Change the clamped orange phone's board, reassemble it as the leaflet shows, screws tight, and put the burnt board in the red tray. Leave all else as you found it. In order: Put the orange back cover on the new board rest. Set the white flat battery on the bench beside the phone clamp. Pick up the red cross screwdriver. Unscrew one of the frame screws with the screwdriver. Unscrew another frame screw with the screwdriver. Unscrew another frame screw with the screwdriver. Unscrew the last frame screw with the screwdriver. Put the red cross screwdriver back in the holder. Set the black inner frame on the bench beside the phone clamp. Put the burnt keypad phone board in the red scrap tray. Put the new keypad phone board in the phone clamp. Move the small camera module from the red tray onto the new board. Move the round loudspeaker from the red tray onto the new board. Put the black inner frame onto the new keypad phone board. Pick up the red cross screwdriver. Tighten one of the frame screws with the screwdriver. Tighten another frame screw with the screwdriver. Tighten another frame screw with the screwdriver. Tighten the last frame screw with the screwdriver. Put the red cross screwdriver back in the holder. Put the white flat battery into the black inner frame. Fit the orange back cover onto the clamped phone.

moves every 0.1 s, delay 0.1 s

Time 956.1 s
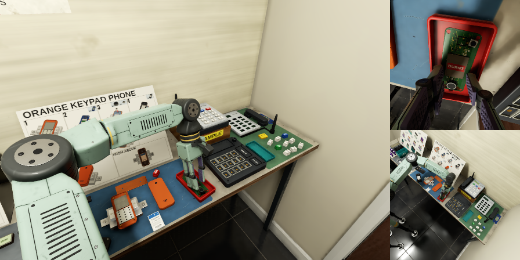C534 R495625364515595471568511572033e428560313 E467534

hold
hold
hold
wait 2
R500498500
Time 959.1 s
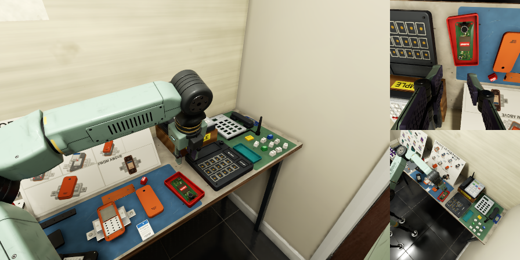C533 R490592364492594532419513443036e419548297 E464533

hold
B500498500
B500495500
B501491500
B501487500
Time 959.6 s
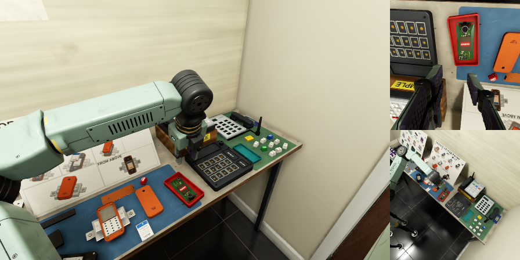C533 R490592364492594532419513443036e419548298 E464533

B502483500
B502480500
B502476499
B502473499
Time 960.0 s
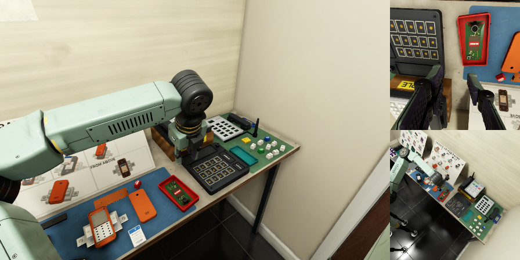C533 R490592364492594532419513443036e420548298 E464533

R500500500 B502469500
B503467500
B503464500
B503462499
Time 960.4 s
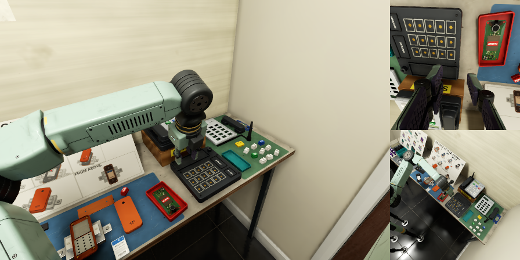C533 R490592364492594532419513443036e420548299 E464533

B503460499
R500500500 B503458499
B504457500
B504456500
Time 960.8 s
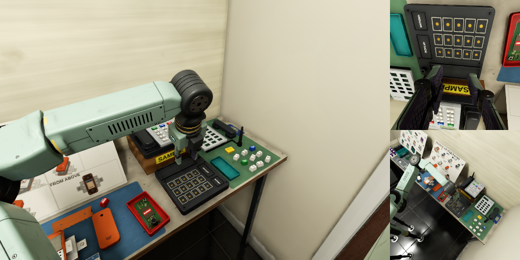C533 R490593364492594532419512443036e419548297 E464533

B504455500
B503453499
B504454499
B504454499
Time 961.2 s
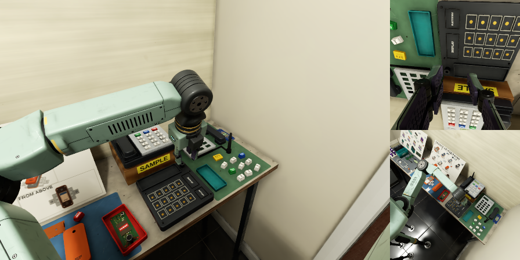C533 R490593364492594532419513443036e421548299 E464533

B504455499
B503454499
B503456500
B504458500
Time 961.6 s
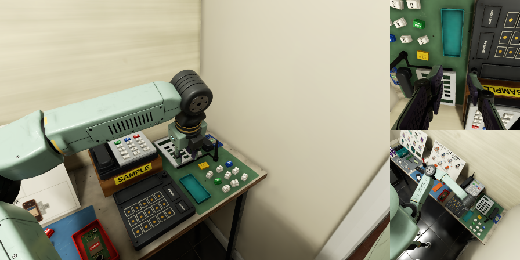C533 R490593364492594532419512443036e419548297 E464533

B504460500
B503462499
B503464499
B503466499
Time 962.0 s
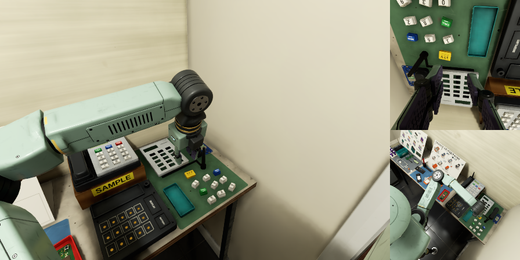C533 R490593364492594532419512443036e419548297 E464533

B502469500
B502473500
B502477500
B502480500
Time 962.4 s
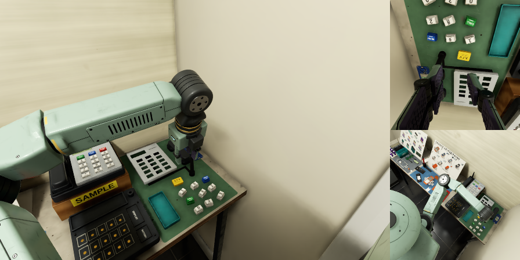C533 R490593364492594532419512443036e419548297 E464533

B501483500
B501486500
B501491500
B501495500
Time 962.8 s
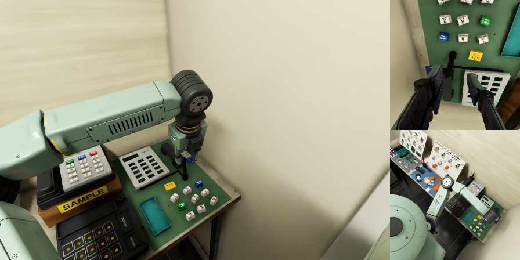C533 R490593364492594532419512443036e419548297 E464533

hold
hold
R499500508
R497501518
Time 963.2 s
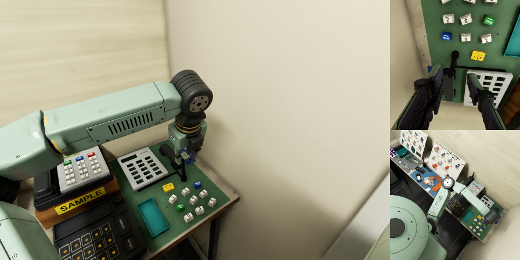C533 R490592364492594532419512443036e419548297 E464533

R495501532
R494502544
R493503551
R492506553500500501500
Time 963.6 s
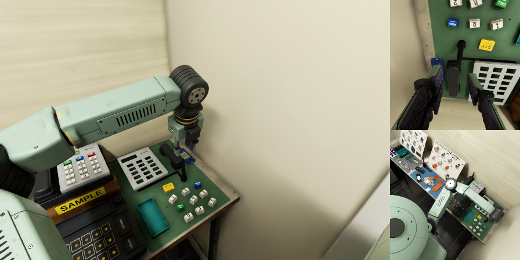C533 R488593376492594532419512443036e423549302 E464533

R492510552
R493514548
R494519543
R495524538
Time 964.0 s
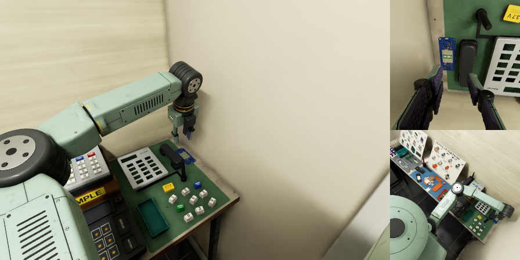C533 R486597397491595531419511443036e431553312 E464533

R496529527
R498532517
R500531510
R502527506
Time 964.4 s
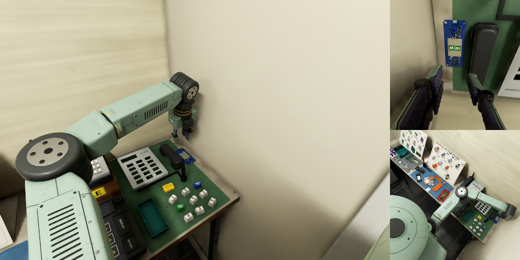C533 R484609409491595531419511443036e436560318 E464533

R502520503
R501512501
R500505501
hold
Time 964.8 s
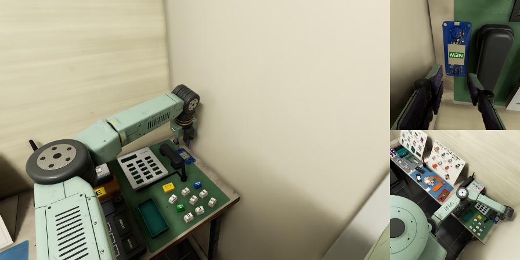C533 R485617411491594532419511443036e436564319 E464533

hold
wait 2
R500501500
R501502500
R501504500
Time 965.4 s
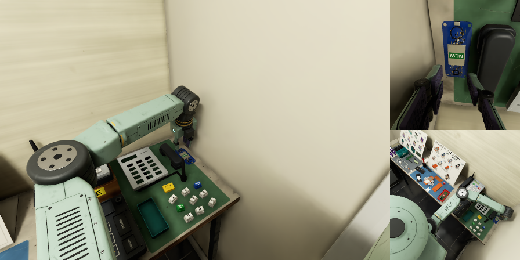C533 R485618411491594532419512443036e436564319 E464533

R501505500500501500500
R501506500
R500506500
R500506500
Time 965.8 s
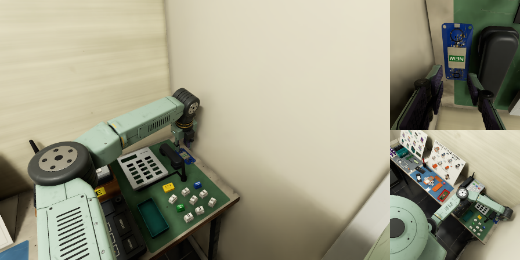C533 R485620411491594532418512444036e436565320 E464533

R500505500
R500506500
R500506500
R500506500
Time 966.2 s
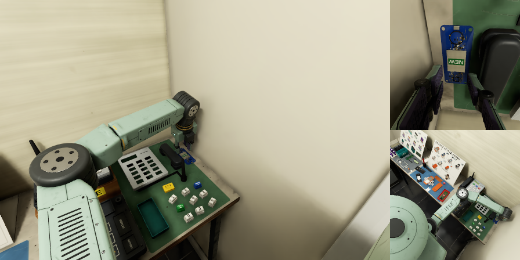C533 R485623411491594532418512444036e436567320 E464533

R500506500
R500506500
R500506500
R500505500
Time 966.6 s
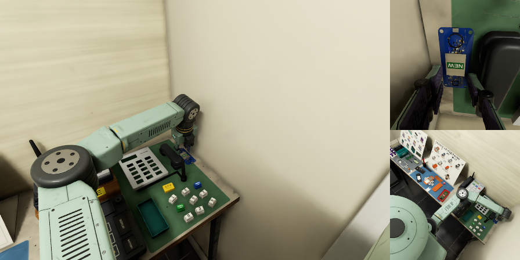C533 R485625411491594532418512444036e435568320 E464533

R500500500
hold
hold
hold
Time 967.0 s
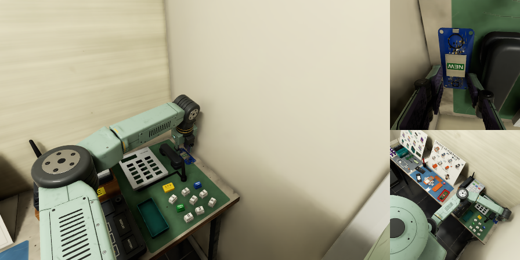C533 R485625411491594532418511444036e436568320 E464533

hold
hold
R500500500500500500497
hold
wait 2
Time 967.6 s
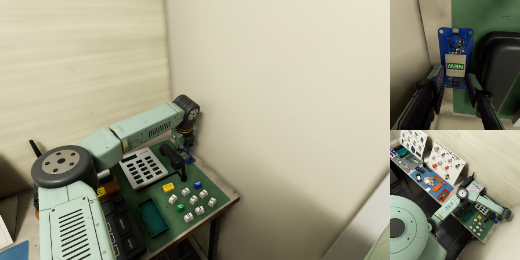C533 R485625411491594532418512444033e435568320 E464533

R500501500
R501502500
R501503500
R500503500
R500503500
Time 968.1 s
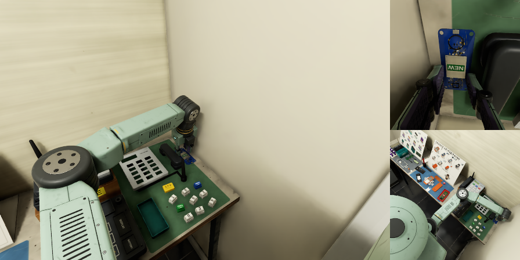C533 R485626411491594532418512444033e435568320 E464533

R500503500
R500503500
R500503500
R500500500
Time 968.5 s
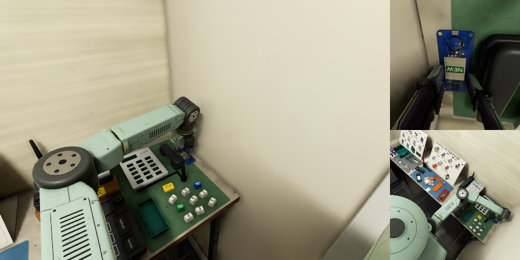C533 R485627411491594532418512444033e435569320 E464533

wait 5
R500501500
R500503500
hold
hold
R500503500500500499493
hold
hold
hold
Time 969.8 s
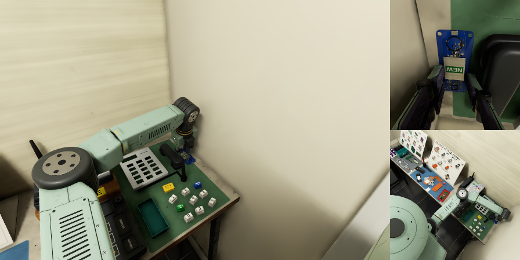C533 R485627411492594532418512444032e435569320 E464533

hold
hold
hold
R500503500500500500496
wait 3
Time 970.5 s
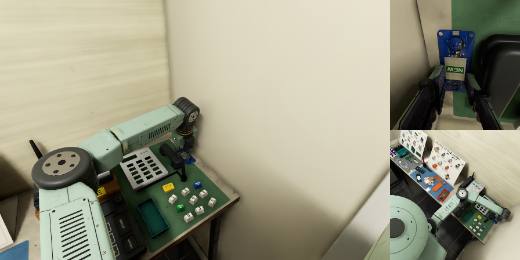C533 R485627411492594532418512444029e435569320 E464533

hold
R500501500
R500499500
R500495500
R500489500
R500483500
R500479500
R499474500
